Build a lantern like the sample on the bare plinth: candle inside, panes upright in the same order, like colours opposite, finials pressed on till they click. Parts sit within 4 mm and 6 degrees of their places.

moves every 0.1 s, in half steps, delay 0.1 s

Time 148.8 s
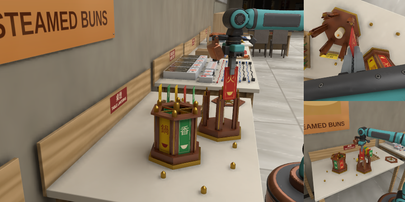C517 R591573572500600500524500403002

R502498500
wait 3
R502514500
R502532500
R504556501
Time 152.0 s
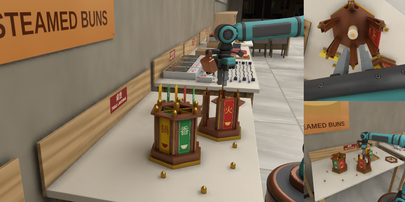C517 R584589592500600499548499412023

R454518658500444500500
R455522658502444501500
R454526657501444501500
R454528655501444501500
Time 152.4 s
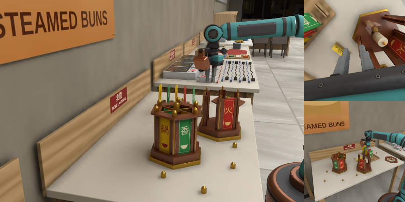C517 R576591619500600499574499433023

R457530648503446500500
R460534639503450501500
R466536617503460501500
R472538592502472499500
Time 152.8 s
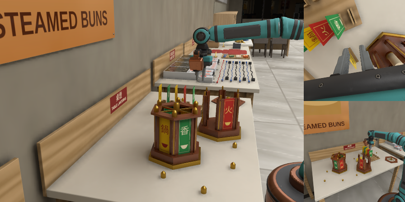C517 R568597645500600499592500461023

R484540557502484499500
R492538528
R498526509
hold
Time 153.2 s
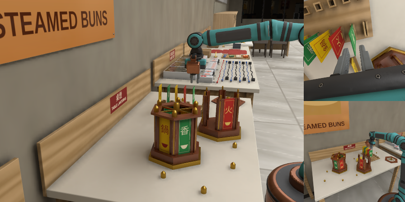C517 R564604658500600500596499473023

R502502499
hold
hold
hold
hold
